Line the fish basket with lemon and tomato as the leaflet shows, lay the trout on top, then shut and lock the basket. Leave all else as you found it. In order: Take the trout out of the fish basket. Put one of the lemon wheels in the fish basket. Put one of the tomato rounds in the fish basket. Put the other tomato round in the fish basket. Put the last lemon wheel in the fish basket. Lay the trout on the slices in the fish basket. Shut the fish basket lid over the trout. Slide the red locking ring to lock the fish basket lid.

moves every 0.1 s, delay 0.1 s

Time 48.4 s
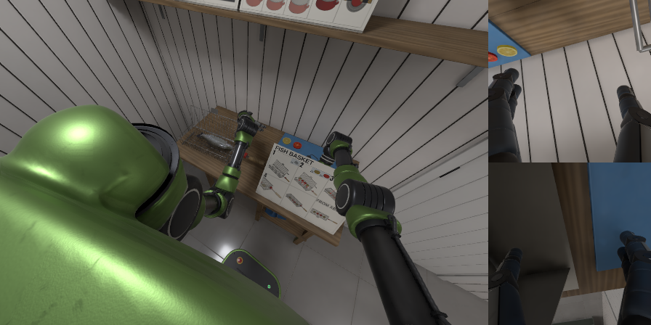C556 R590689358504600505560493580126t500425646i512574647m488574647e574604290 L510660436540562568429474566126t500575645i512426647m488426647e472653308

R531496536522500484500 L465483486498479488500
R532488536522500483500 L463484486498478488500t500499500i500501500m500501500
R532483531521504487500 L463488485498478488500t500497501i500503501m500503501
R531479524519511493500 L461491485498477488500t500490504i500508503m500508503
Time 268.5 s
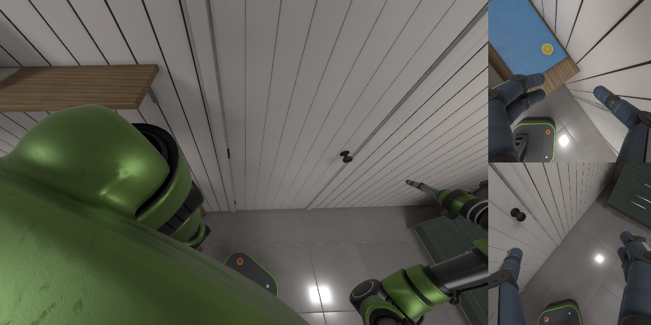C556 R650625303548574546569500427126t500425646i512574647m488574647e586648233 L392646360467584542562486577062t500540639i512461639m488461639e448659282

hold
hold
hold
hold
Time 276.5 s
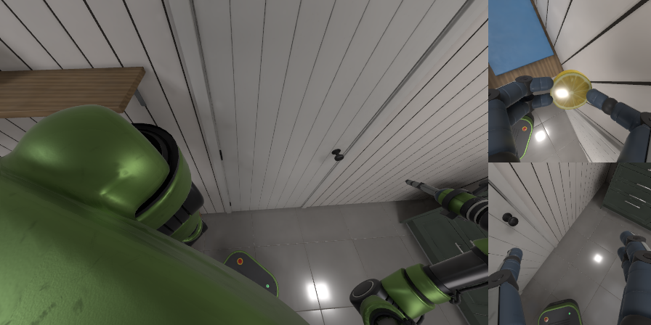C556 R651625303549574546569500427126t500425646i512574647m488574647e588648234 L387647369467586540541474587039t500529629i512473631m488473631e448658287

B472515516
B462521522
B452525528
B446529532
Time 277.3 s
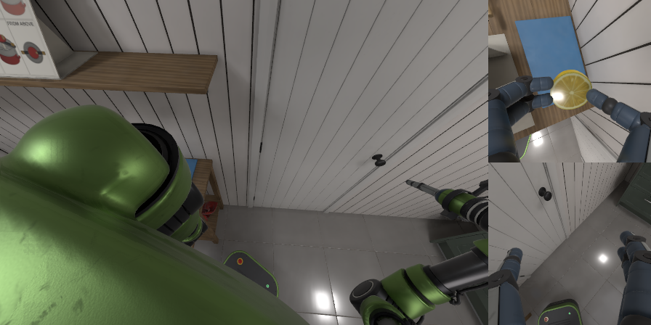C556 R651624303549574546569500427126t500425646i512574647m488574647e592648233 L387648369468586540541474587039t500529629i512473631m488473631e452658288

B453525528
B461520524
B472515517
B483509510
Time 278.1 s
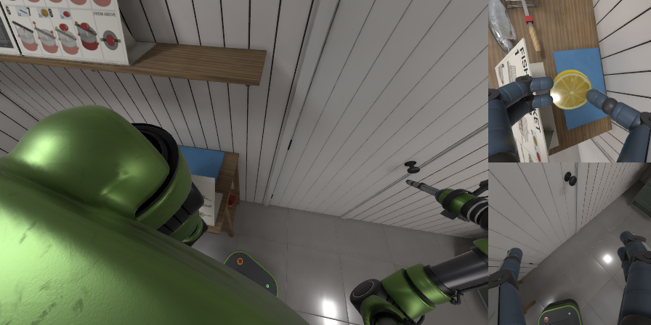C555 R651625303548574546569500427126t500425646i512574647m488574647e587648234 L387647369467585540541474587039t500529629i512473631m488473631e447658287

B478534513
B473542517
B469549520
B466554522
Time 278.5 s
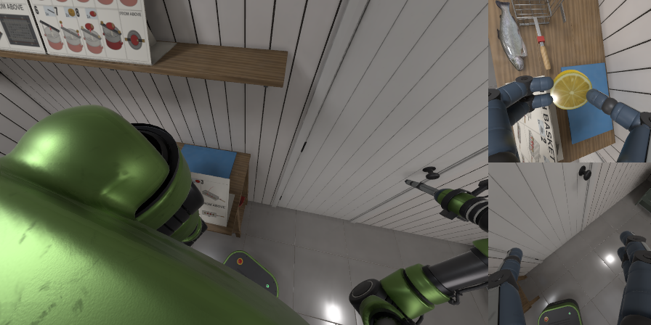C556 R650625303549574546569500427126t500425646i512574647m488574647e589648232 L385647369467585540541474587039t500529629i512473631m488473631e449658287

B464557523
B463559524
B462559524
B463558524
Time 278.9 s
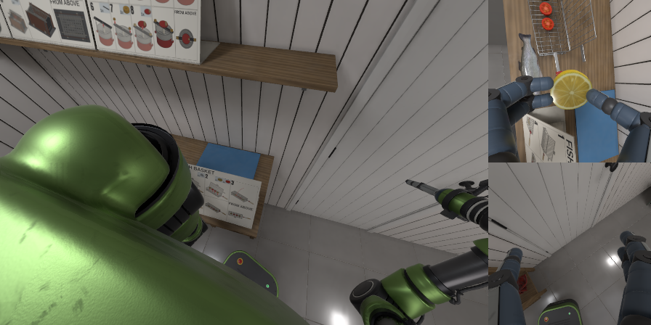C556 R651625303549574546569500427126t500425646i512574647m488574647e591648232 L387647369467586540541474587039t500529629i512473631m488473631e451658286

B464556523
B467552522
B470547519
B475540516
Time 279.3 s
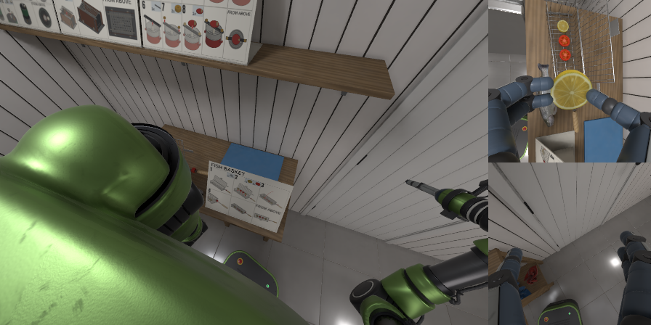C556 R651624303549574546569500427126t500425646i512574647m488574647e592648232 L387648369468586540541474587039t500529629i512473631m488473631e452658287

B480532513
B486522509
B492513505
hold
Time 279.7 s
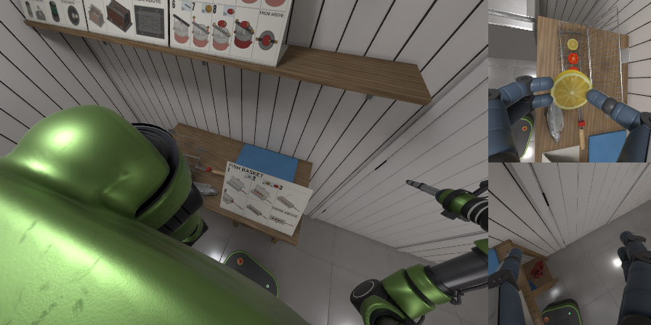C556 R652624303549574546569500427126t500425646i512574647m488574647e591648233 L388648369468586540541474587039t500529629i512473631m488473631e451658286

hold
hold
hold
hold
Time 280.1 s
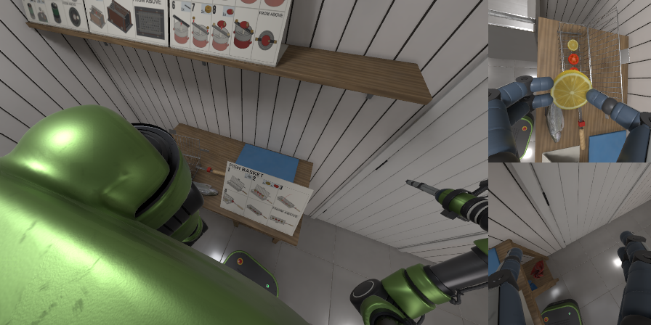C556 R651625303549574546569500427126t500425646i512574647m488574647e587648234 L387647369467585540541474587039t500529629i512473631m488473631e447658287

hold
hold
hold
hold
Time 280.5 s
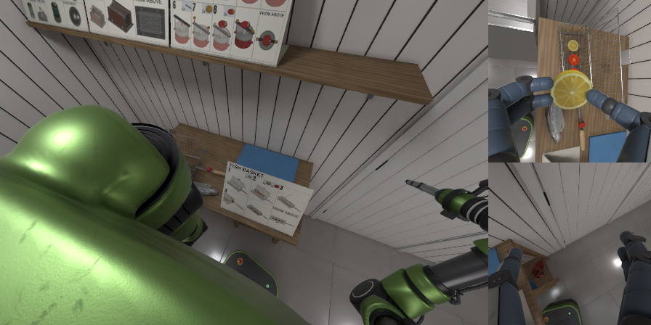C556 R651624303549574546569500427126t500425646i512574647m488574647e588648233 L387647369468586540541474587038t500528629i512473631m488473631e448658287

hold
hold
hold
hold
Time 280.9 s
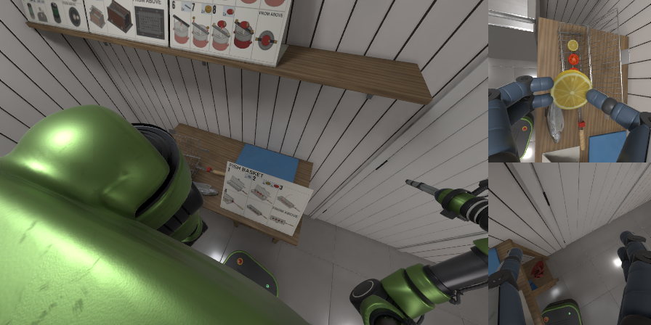C556 R651625303549574546569500427126t500425646i512574647m488574647e587648234 L387647369467586540541474587038t500528629i512473631m488473631e447658287

L504510505501505502500
L510521512500511503500
L517535521498517504500
L520544527495520503500
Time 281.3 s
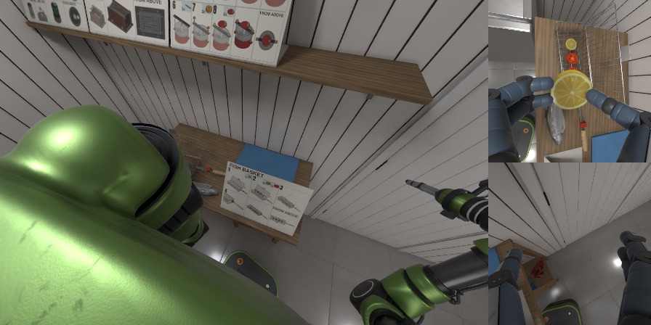C556 R651625303549574546569500427126t500425646i512574647m488574647e588648234 L388651371468585542547475585038t500528629i512473631m488473631e449658286

L522551531491521502500
L521554532488520500500
L519554531486520499500
L516553529485519498500t500495499i500505499m500505499
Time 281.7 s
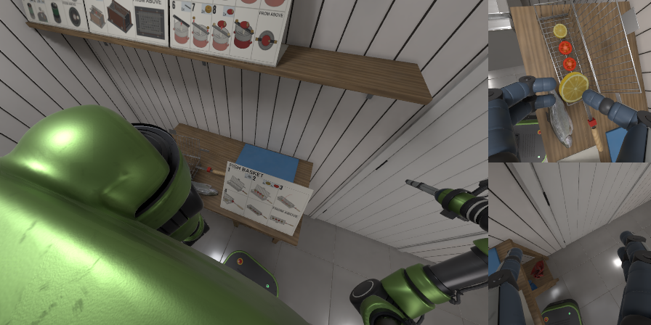C556 R651625303549574546569500427126t500425646i512574647m488574647e588648234 L395666381476588540564484575029t500523627i512477630m488477629e449658287

L515552526484518496500t500503503i500499501m500499501
L512544521486515496500t500503503i500499501
L508529513491510497500
Lm500499501
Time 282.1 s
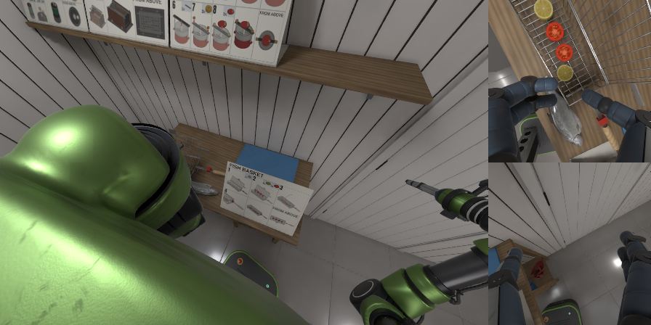C556 R651625303549574546569500427126t500425646i512574647m488574647e588648233 L399682389485595529577493564029t500524629i512478630m488477630e445656295

hold
hold
hold
hold
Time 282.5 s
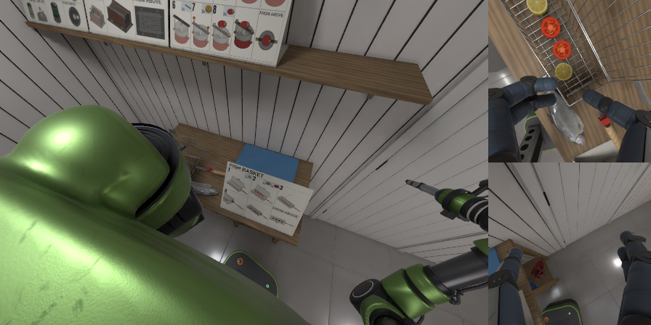C556 R651625303549574546569500427126t500425646i512574647m488574647e588648233 L400684390487595527578493562030t500524629i512477630m488477631e444655297

Lt500504504i500496504m500497504
Lt500517513i500484513m500484512
Lt500535517i500465517m500466517
Lt500541513i500456512m500456512
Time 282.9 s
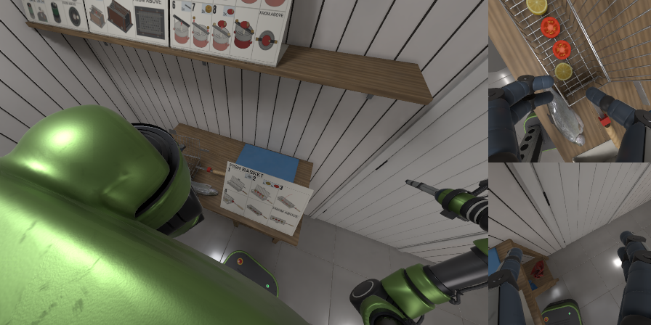C556 R651625303549574546569500427126t500425646i512574647m488574647e588648233 L400684390487595527578493562048t500534638i512468639m488468639e444655297

Lt500534504i500468505m500468505
hold
Lt500509498i500492498m500492498
Li500495499
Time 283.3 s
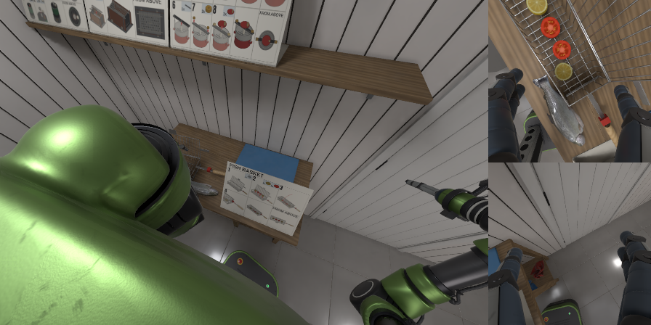C556 R651625303549574546569500427126t500425646i512574647m488574647e588648233 L400684390487595527578493562125t500572646i512430648m488430648e444655297

Lt500500499i500500499m500500499
L498506494499495502500t500495500i500505500m500505500
L496515488498489504500i500505500
L494524482497483507500t500494500i500505500m500505500
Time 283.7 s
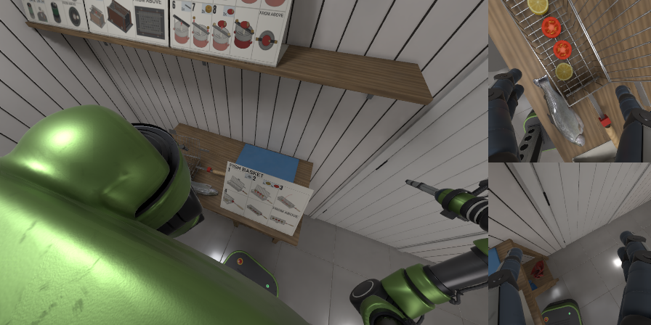C556 R651625303549574546569500427126t500425646i512574647m488574647e588648233 L400685389485595526577494563124t500572645i512431647m488431647e444656297

L493529479496479509500t500495500i500504500m500505500
L492531478496476510500t500499500i500501500m500501500
L492531480496475510500t500495502i500503501m500503501
L493531482496475510500t500499500i500499500m500500499
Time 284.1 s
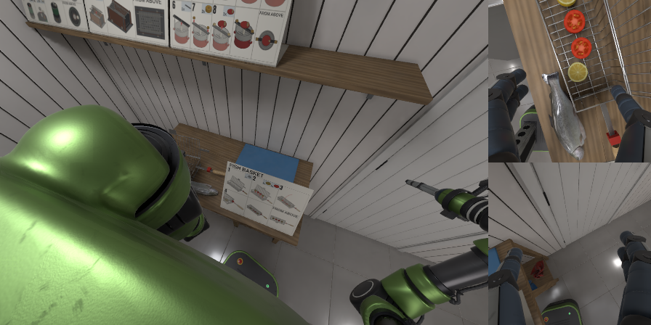C556 R651625303549574546569500427126t500425646i512574647m488574647e588648234 L397694383472595518562503579115t500567645i512435647m488435647e449658291

L494530484496475510500t500494501i500504501m500504501
L495530487496476510500t500491501i500507501m500507501
L496531489497478509500t500489502i500509502m500509502
L498535493498484507500t500503499i500499499m500498499
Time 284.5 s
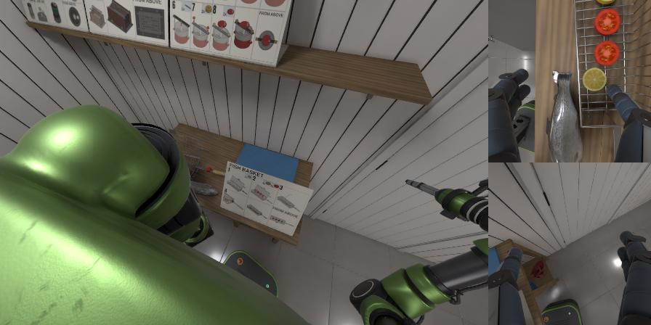C556 R651625303549574546569500427126t500425646i512574647m488574647e588648234 L395703379460592504538512592103t500560647i512439648m488440648e454659286

L499541495499490504500
L500539497
L500534498
L500526499500500501500m500499500
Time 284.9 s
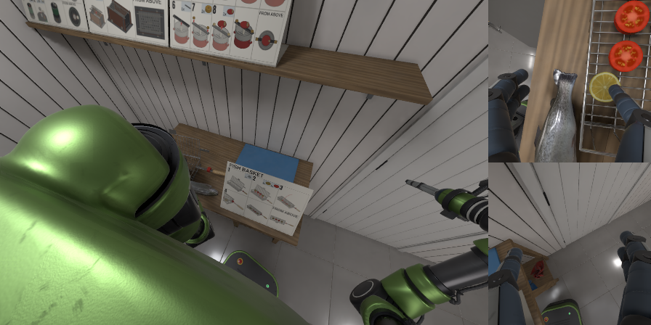C556 R651625303549574546569500427126t500425646i512574647m488574647e588648233 L395715377456590498527516595110t500564646i512437647m488437647e455659286

L500520499
L500514499
hold
hold
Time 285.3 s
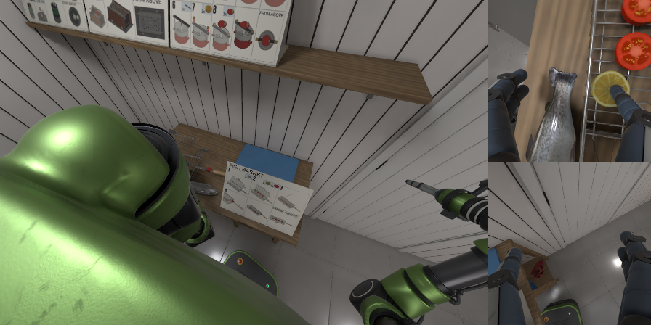C556 R651625303549574546569500427126t500425646i512574647m488574647e588648233 L395721377455589498527516595111t500564646i512437647m488436647e455659286

hold
hold
L502502501
L504501503
L507501507
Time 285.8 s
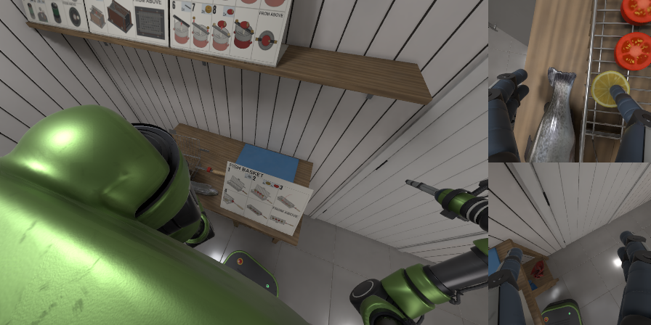C555 R651625303549574546569500427126t500425646i512574647m488574647e588648234 L395722378455589499527515595111t500564646i512437647m488436647e455659286

L509501509
L510501510
L511501510
L510501509t500501500
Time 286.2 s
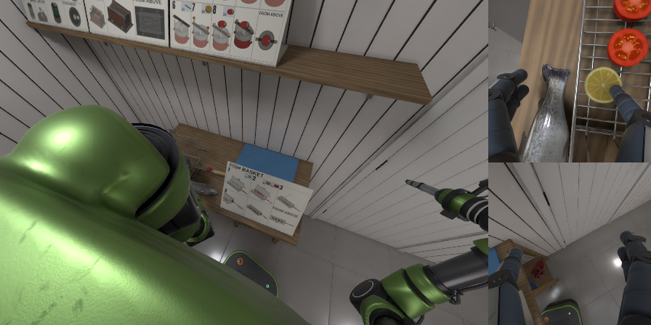C556 R651625303549574546569500427126t500425646i512574647m488574647e588648234 L397722380455589498527515595111t500564646i512437647m488436647e455659287

L508500508
L505497506
L503493502
L501486500
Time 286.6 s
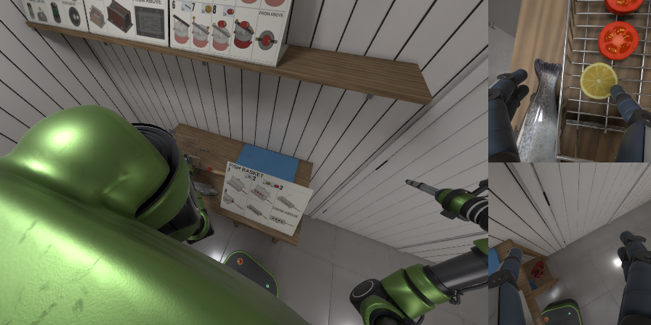C556 R651625303549574546569500427126t500425646i512574647m488574647e588648233 L400722383455589498527516595111t500565646i512437647m488436647e455659289

L500479499
L500481499
hold
Lt500499500
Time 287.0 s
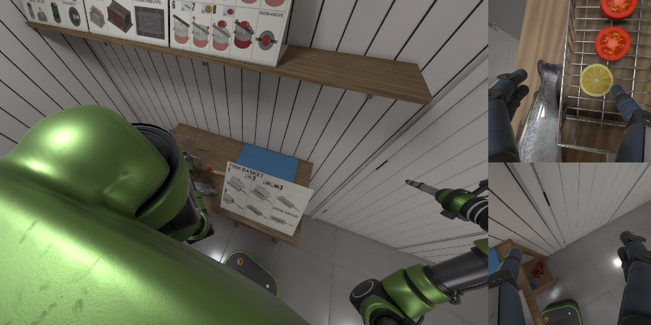C556 R651625303549574546569500427126t500425646i512574647m488574647e588648233 L400717383455589498527516595112t500565646i512437647m488436647e455659289

hold
hold
L491500491
L483502482
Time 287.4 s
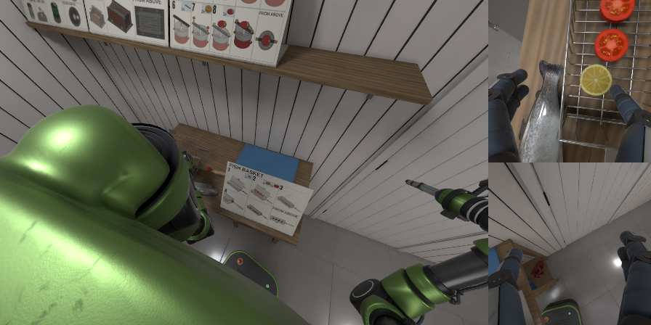C556 R651625303549574546569500427126t500425646i512574647m488574647e588648233 L400716383455589498527516595111t500564646i512437647m488436647e455659288

L475503473
L472504470
L474508473
L479511478
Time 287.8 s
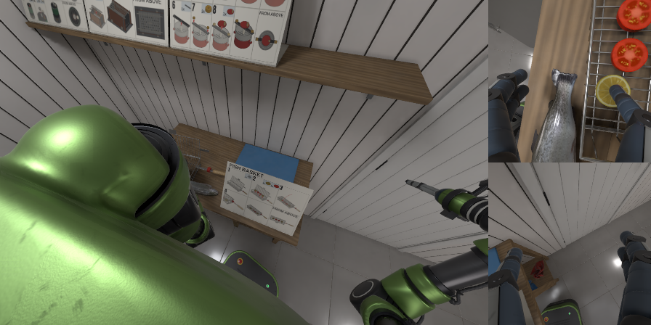C556 R651625303549574546569500427126t500425646i512574647m488574647e588648233 L393717376455589498527516595111t500564646i512437647m488436647e455659285

L487514486
L494514493
L501511499
L505506504
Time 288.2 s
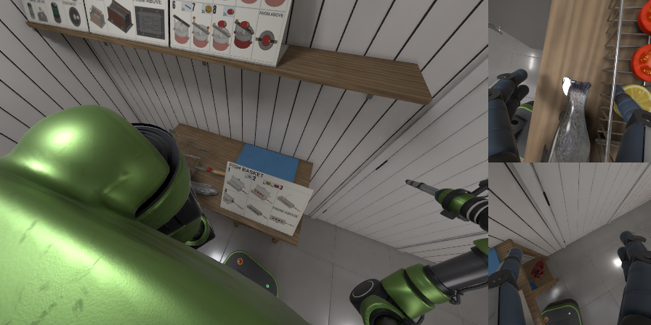C556 R651625303549574546569500427126t500425646i512574647m488574647e588648234 L389721372455589498527516595111t500564646i512437647m488436647e455659284

L508502506
L509500508
L509499508
L508499508
